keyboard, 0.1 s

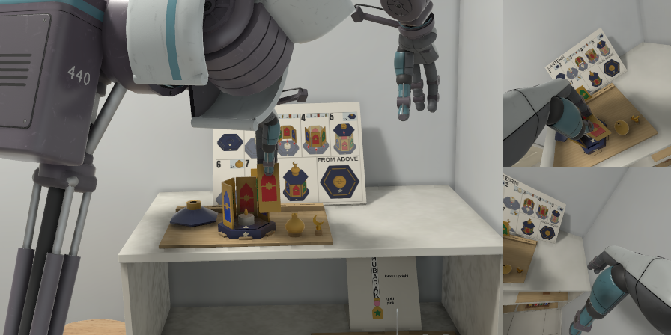R 315 186 1347, 0 100 0, 49 0 87, 119, tips 21 -14 152, 30 130 154, 6 130 154. L 26 331 1517, 2 100 10, -3 10 -99, 0, tips 22 -48 153, 30 -67 154, 6 -68 154. Base. Camera 513, -1 21 98, 100 4 0

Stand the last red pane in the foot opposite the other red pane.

L> a14 f7 w3
